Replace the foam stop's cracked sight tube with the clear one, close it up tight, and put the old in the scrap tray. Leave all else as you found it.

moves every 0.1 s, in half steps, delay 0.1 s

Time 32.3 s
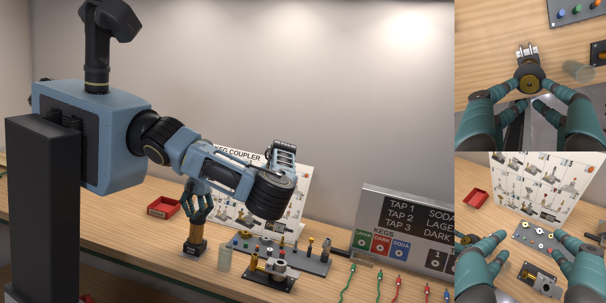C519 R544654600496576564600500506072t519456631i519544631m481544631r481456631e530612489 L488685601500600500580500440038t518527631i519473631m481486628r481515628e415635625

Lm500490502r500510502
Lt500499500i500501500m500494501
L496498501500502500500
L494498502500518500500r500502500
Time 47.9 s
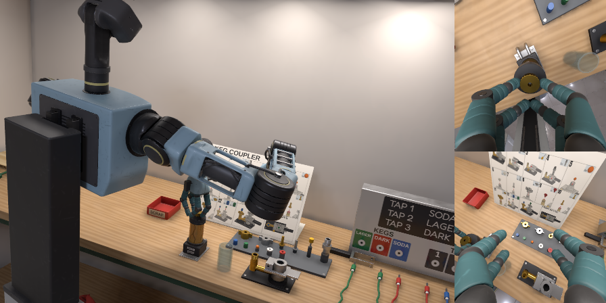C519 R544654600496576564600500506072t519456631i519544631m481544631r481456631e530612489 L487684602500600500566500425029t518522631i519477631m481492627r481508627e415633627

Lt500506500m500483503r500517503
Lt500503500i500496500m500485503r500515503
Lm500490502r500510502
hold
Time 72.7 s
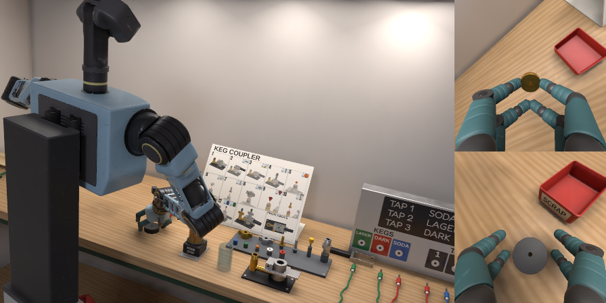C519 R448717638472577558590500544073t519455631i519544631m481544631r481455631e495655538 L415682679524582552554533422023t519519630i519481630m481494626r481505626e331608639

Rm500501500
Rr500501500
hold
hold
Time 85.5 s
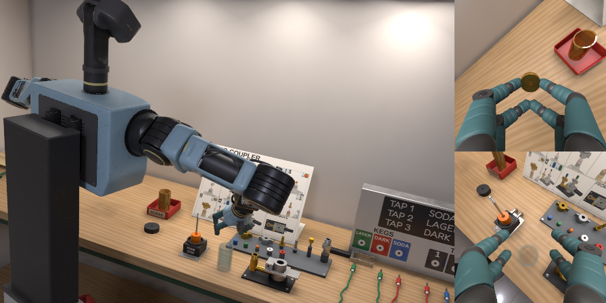C519 R516686587483577562596500527064t519460631i519540631m481540631r481460631e529607485 L415682679524582552554533422023t519519630i519481630m481494626r481505626e331608639

R497500500
R497500502
hold
hold
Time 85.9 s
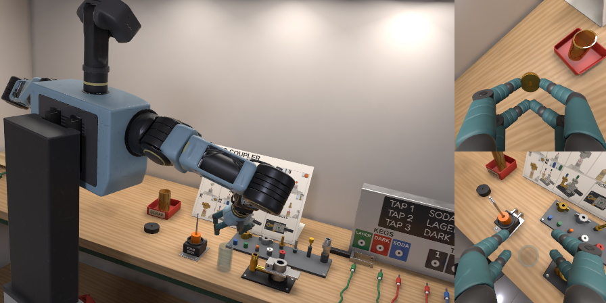C519 R516686587483577562596500527064t519460631i519540631m481540631r481460631e529607485 L415682679524582552554533422023t519519630i519481630m481494626r481505626e331608639

hold
hold
R495520494
R493540490
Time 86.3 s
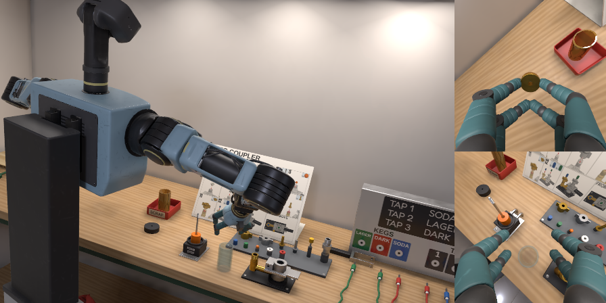C519 R516686587483577562596500527064t519460631i519540631m481540631r481460631e529607486 L415682679524582552554533422023t519519630i519481630m481494626r481505626e331608639

R491558492
R495564494
R498558497
R499546498t500506500i500494500m500494500r500506500
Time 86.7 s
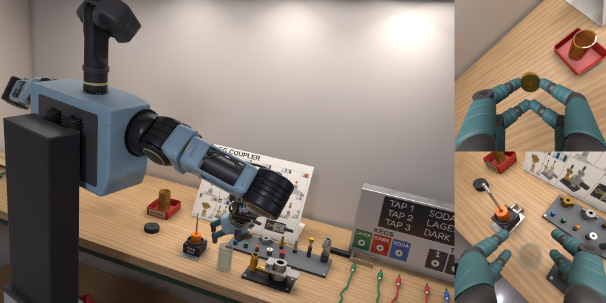C519 R515694586482577562596500527064t519460631i519540631m481540631r481460631e529611487 L415682679524582552554533422023t519519630i519481630m481494626r481505626e331608639

R499534498t500512500i500488500m500488500r500512500
R498524497t500512500i500488500m500488500r500512500 Lt500483494i500530484
Rt500502500i500497500m500497500r500504500
R499508498t500507498i500489498m500489498r500511498
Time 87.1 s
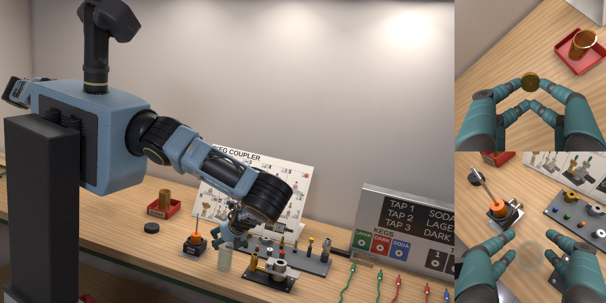C519 R515700586483577562596500527043t519471631i519530631m481531631r481469631e529614489 L415682679524582552554533422023t519520631i519481630m481494626r481505626e331608639

Rt500510497i500483496m500483496r500517496
Rt500514496i500479494m500478494r500521494
Rt500509498
Rt500494502i500510502m500497500r500502500 Li500529485r500487493
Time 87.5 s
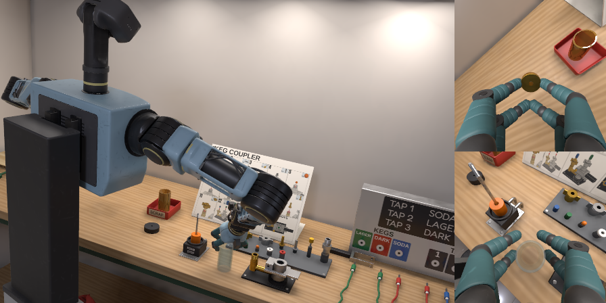C519 R515700586483577562596500527017t519481628i519515627m481529631r481471631e529614489 L415682679524582552554533422023t519520631i519481630m481494626r481505626e331608639

Ri500515504
Rr500503501
R499494498t500496501i500507502m500495500
R499472498r500505500 Li501528486m500512493
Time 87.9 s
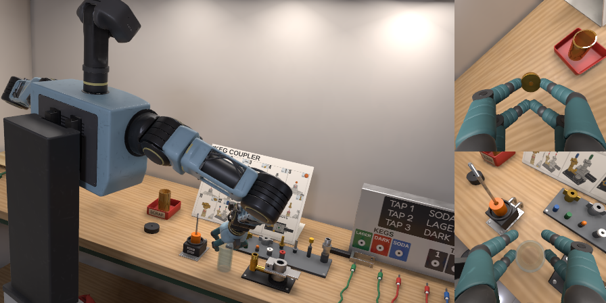C519 R515700586483577562596500527035t519474631i519526630m481530631r481470631e529614489 L415682679524582552554533422023t519520631i519481630m481494626r481505626e331608639

R497444500m500494500r500506500
R496408501m500494499
R491384504m500493499r500507499
R483366510500498500500
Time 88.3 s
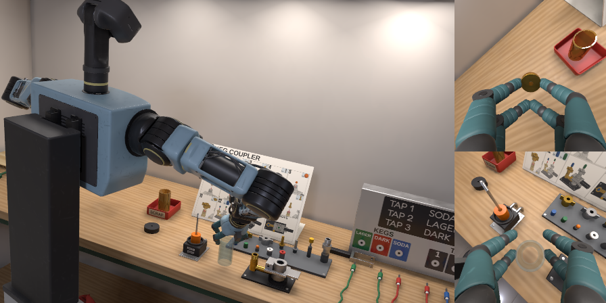C519 R515692587483577562596500527038t519473631i519527631m481530632r481470632e529611487 L415682679524582552554533422023t519520631i519481630m481494626r481505626e331608639

R473360517m500492499r500508498
R461364531501496502500
R450372547501494502500m500491498r500509498
R437392566501494502500r500509498e521510549
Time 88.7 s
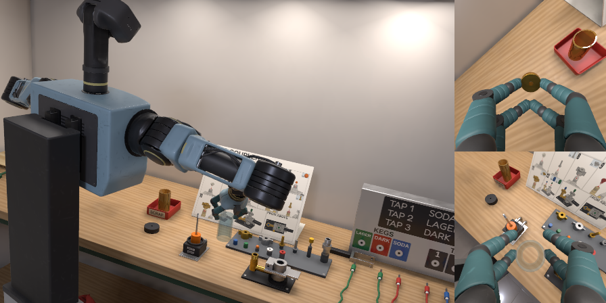C519 R512671590482577562596500528038t519473631i519527631m481530632r481471632e529604484 L415682679524582552554533422023t519520631i519481630m481494626r481505626e331608639

R425412580500492500500m500490498
R411436585500492500500m500490498r500510498
R405458580500492500500m500489497r500510497
R414486556r500511497
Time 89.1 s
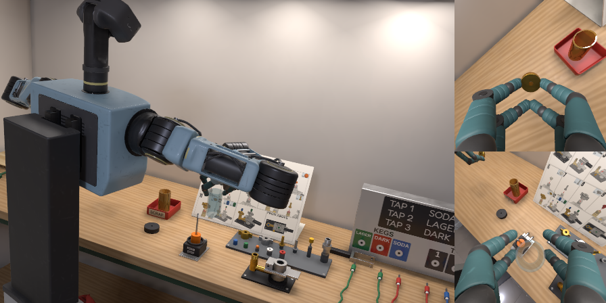C519 R500658602479577560595500532038t519473631i519527631m481530632r481471632e532607493 L415682679524582552554533422023t519520631i519481630m481494626r481505626e331608639

R433506530502496499500m500488497
R458514511r500512497
hold
R490504497501498502500m500487497
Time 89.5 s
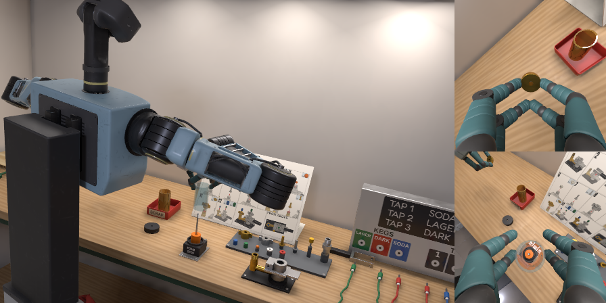C519 R490658607479577560594500534038t519473631i519527631m481529631r481471631e534613504 L415682679524582552554533422023t519520631i519481630m481494626r481505626e331608639

Rr500513497
hold
Rm500486497r500514497
R499504498
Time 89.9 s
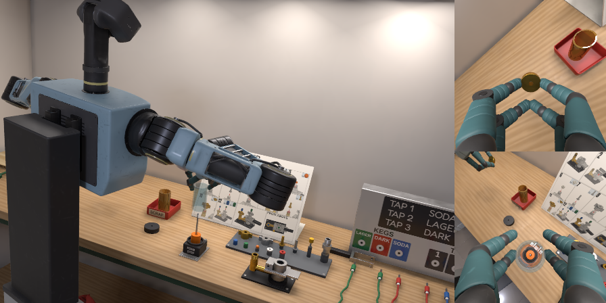C519 R490659607478577560594500534038t519473631i519527631m481529631r481471631e534614504 L415682679524582552554533422023t519520631i519481630m481494626r481505626e331608639

R499522498m500485497
R499544498r500515497
R499564498
R499576498m500484496
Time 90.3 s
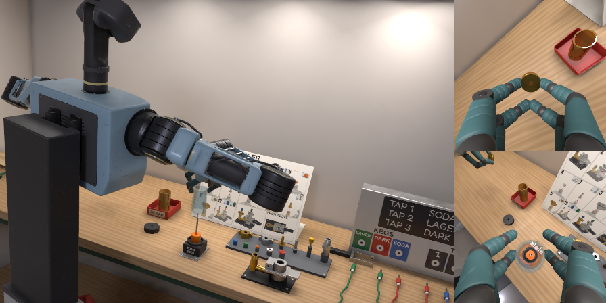C519 R490663608478577560594500535038t519473631i519527631m481529631r481471631e533615505 L415682679524582552554533422023t519520631i519481630m481494626r481505626e331608639

R499584496r500516496
R499586496
R499588496m500483496r500517496
R499586496
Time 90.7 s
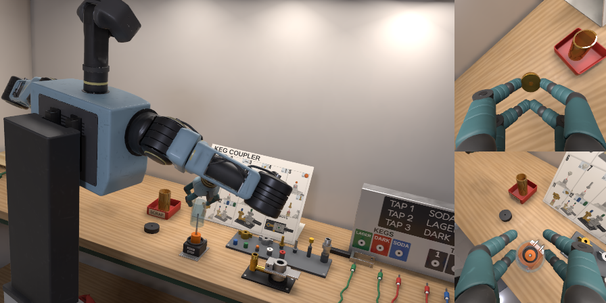C519 R490675608477577560594500535038t519473631i519527631m481529631r481471631e532619505 L415682679524582552554533422023t519520631i519481630m481494626r481505626e331608639

R500576497r500518496e491524512
R499564496m500482496
R500548497
R498536497m500481495r500518496
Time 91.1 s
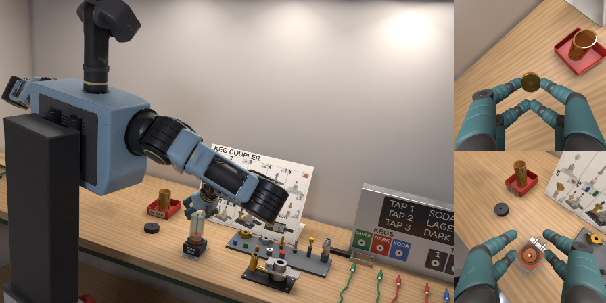C519 R490687608477576560594500535038t519473631i519527631m481529631r481471631e530623506 L415682679524582552554533422023t519520631i519481630m481494626r481505626e331608639

R498522497r500519495
hold
Rm500480495
R500502497r500520495
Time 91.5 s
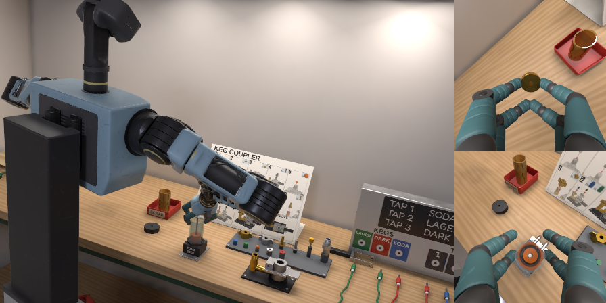C519 R490690608478576560594500535038t519473631i519527631m481529631r481471631e530625507 L415682679524582552554533422023t519520631i519481630m481494626r481505626e331608639

hold
Rr500521495
Rt500493500i500507500m500486496r500514496
Rt500486500i500514500m500495498r500505498
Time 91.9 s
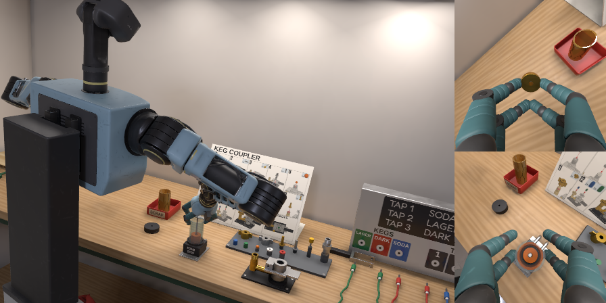C519 R490690608478577560594500534038t519473631i519527631m481529631r481471631e530625507 L415682679524582552554533422023t519520631i519481630m481494626r481505626e331608639

Rm500497498r500503499
Rm500499499r500501499
Rm500501500r500499500
Rm500503500r500498500
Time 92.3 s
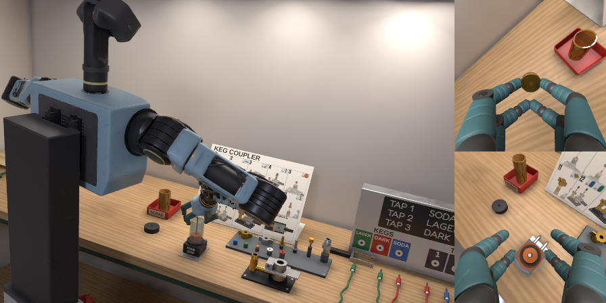C519 R490691608478577560594500534064t519460631i519540631m481530630r481470631e530625507 L415682679524582552554533422023t519520631i519481630m481494626r481505626e331608639

Rm500505500r500496500
Rm500506500r500495500 Li501527487r500488493
Rm500508500r500492500
Rm500507501r500493500
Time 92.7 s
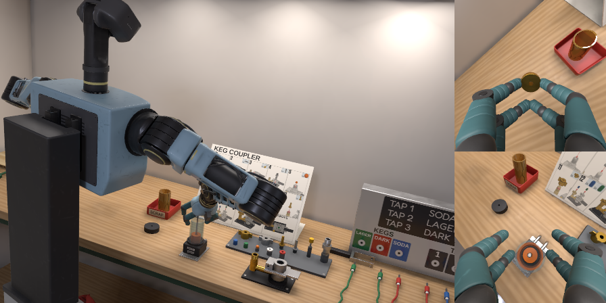C519 R490691608478577560594500534065t519459631i519541631m481535630r481466631e530625507 L415682679524582552554533422023t519520631i519481630m481494626r481505626e331608639

Rr500494500
hold
hold
hold
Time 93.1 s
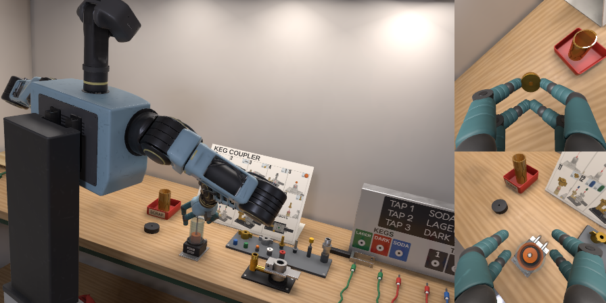C519 R490691608478577560594500534065t519459631i519541631m481541631r481459631e530625507 L415682679524582552554533422023t519520631i519481630m481494626r481505626e331608639

R499470498
R497440500t500497500i500503500m500503500r500497500
R491406504
R476392515500498500500i500503500
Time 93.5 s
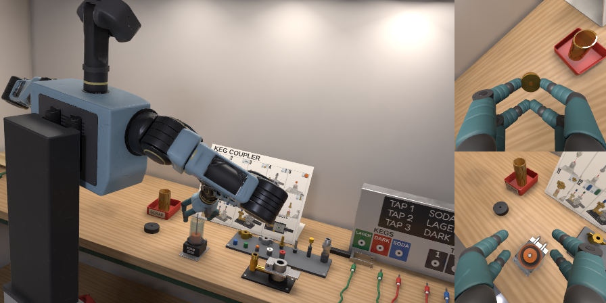C519 R490686608478577560594500534068t519458631i519542631m481542631r481458631e530624506 L415682679524582552554533422023t519520631i519481630m481494626r481505626e331608639

R446416537500496500500
R415458560500494500500
R392496577500492500500
R381518585500492500500e462560627
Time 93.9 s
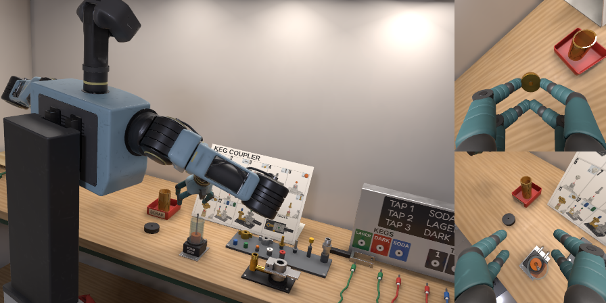C519 R482675614477577560593500536071t519456631i519544631m481543631r481457631e531623512 L415682678524582552554533422023t519520631i519481630m481494626r481505626e331608639

R377528586500490500500
R377536586502490499500
R382552579
R392572572503492500500
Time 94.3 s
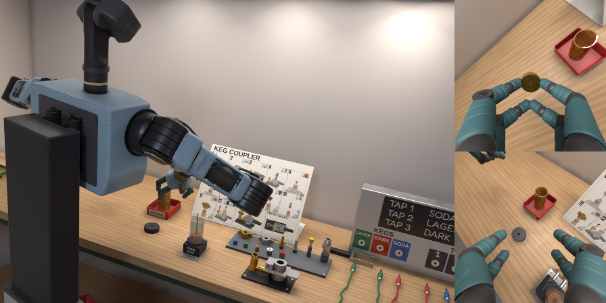C519 R464679627474577558591500541071t519456631i519544631m481543631r481457631e524632531 L415682679524582552554533422023t519520631i519481630m481494626r481505626e331608639

R411596558
R433610544
R457606526
R477590512502498499500
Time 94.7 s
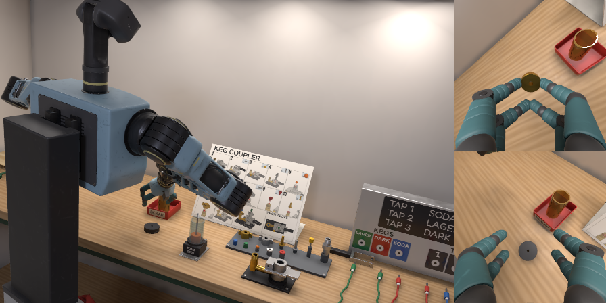C519 R449695637472577558590500543071t519456631i519544631m481543631r481456631e510641545 L415682679524582552554533422023t519520631i519481630m481494626r481505626e331608639

R491560502
R498534497
hold
hold
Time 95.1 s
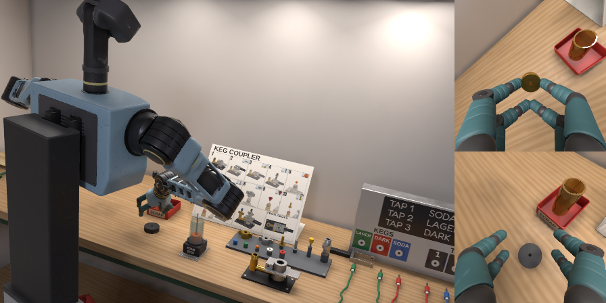C519 R448702638472577558590500544071t519456631i519544631m481543631r481456631e507643545 L415682679524582552554533422023t519520631i519481630m481494626r481505626e331608639

hold
hold
hold
hold
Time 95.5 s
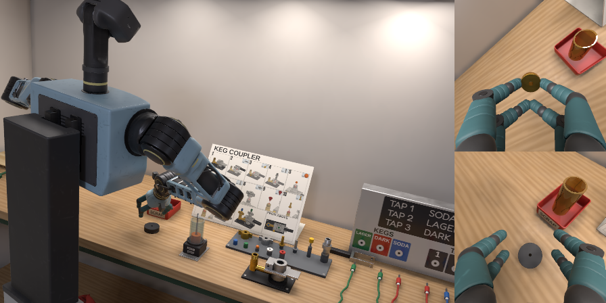C519 R448703638472577558590500544071t519456631i519544631m481543631r481456631e507644545 L415682679524582552554533422023t519520631i519481630m481494626r481505626e331608639

hold
R502498496
hold
hold
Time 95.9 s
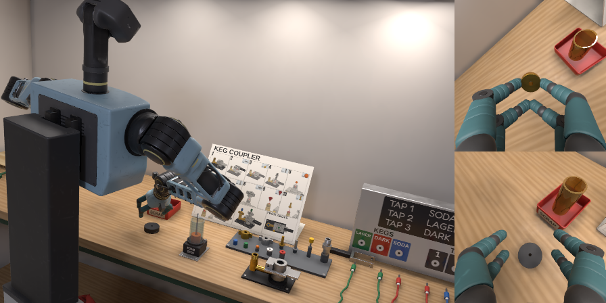C519 R448703638472577558590500544071t519456631i519544631m481543631r481456631e507644545 L415682679524582552554533422023t519520631i519481630m481494626r481505626e331608639

hold
R500522497
R499544496
R499562496
